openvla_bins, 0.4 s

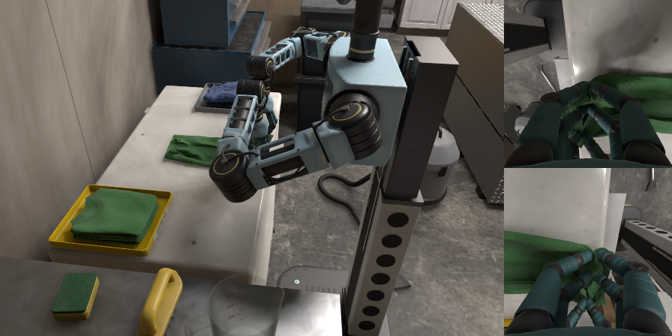R 31 -114 1349, 3 89 46, 99 3 -13, 2, tips 18 -1 130, 19 17 130, -19 14 131, -19 -1 131. L 12 -47 1259, 7 73 68, -99 -3 14, 0, tips 18 10 131, 19 -6 132, -19 -5 132, -19 5 132. Base. Camera 764, 1 -81 -59

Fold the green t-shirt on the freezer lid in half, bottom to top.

125 103 111 127 134 120 0 128 128 128 128 128 128 128 128 128 128 128 128 125 104 111 126 133 120 0 128 128 128 128 128 128 128 128 128 128 128 128 128 128 128
